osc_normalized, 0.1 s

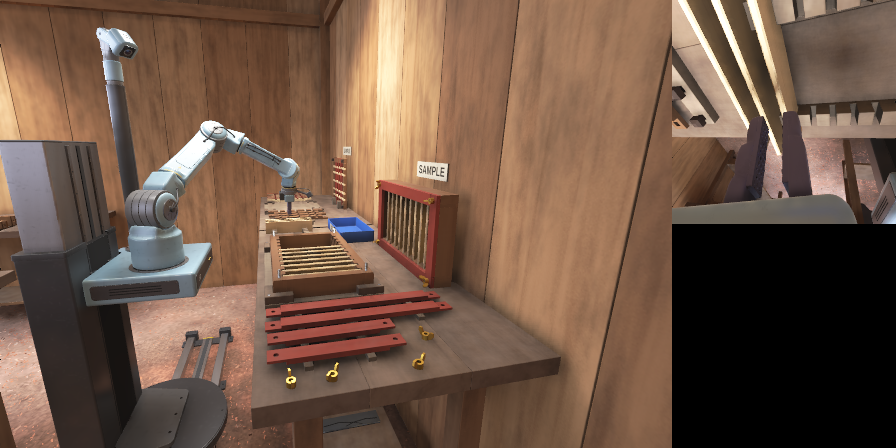R 499 390 111, 0 19 -98, 0 -98 -19, 14. Base. Camera 405 -1053 391, 20 95 -23, 98 -21 0

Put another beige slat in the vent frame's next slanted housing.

[0.001, 0.035, -0.016, -0.009, 0.003, -0.003, 0.61, 0.000, 0.000, 0.000]
